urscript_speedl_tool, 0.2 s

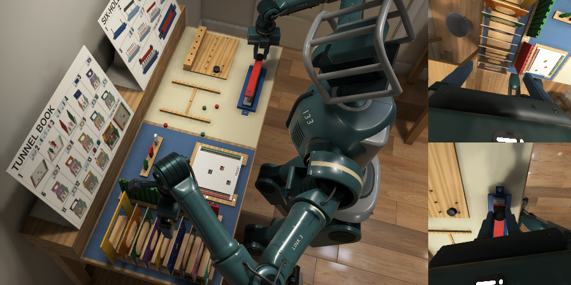R 217 1169 1136, 0 100 -1, 100 0 0, 25. L -54 984 426, 1 100 0, 26 0 97, 110. Base. Camera 2067, 3 84 54, 100 -4 0

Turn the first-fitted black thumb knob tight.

speedl(in_tool([0.000, 0.000, 0.000, 0.00, 0.01, -0.03]), a=5) # right
rq_move(255) # right
speedl(in_tool([0.000, 0.000, 0.000, 0.00, 0.00, 0.00]), a=5) # left
rq_move(0) # left
set_base([0.000, 0.000, 0.00])
